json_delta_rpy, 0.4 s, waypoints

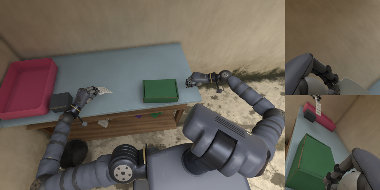R 556 -161 130, 12 42 -90, 24 87 44, 0, tips 14 40 124, 24 48 125, 6 49 125, -10 41 61, -22 40 55. L 486 411 225, 71 -49 -50, -41 28 -87, 0, tips 15 -40 123, 24 -50 125, 7 -50 125, -10 -42 56, -22 -41 51. Base. Camera -14 152 972, 52 -1 -85, -5 -100 -2

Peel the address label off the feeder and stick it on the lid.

{"right": {"position": {"x": 0.0, "y": -0.1, "z": -0.2}, "thumb": {"thumb_x": 0.0, "thumb_y": 3.2, "thumb_z": -1.0}, "index": {"index_x": 0.2, "index_y": 1.4, "index_z": -0.2}, "middle": {"middle_x": -0.1, "middle_y": -0.1, "middle_z": -0.4}, "ring": {"ring_x": -0.3, "ring_y": 0.4, "ring_z": 0.2}, "little": {"little_x": 0.3, "little_y": 0.0, "little_z": -0.1}}, "left": {"position": {"x": 11.4, "y": -37.2, "z": -4.1}, "rotation": {"roll": 0.0, "pitch": 0.1, "yaw": -5.4}, "thumb": {"thumb_x": 1.2, "thumb_y": -12.7, "thumb_z": -4.8}, "index": {"index_x": -1.9, "index_y": 6.7, "index_z": -2.9}, "middle": {"middle_x": -1.8, "middle_y": 7.8, "middle_z": -4.4}, "ring": {"ring_x": -0.3, "ring_y": 0.6, "ring_z": 0.2}, "little": {"little_x": 0.4, "little_y": 0.0, "little_z": -0.1}}, "base": {"forward": 0.2, "left": 0.0, "turn_left": 0.0}}
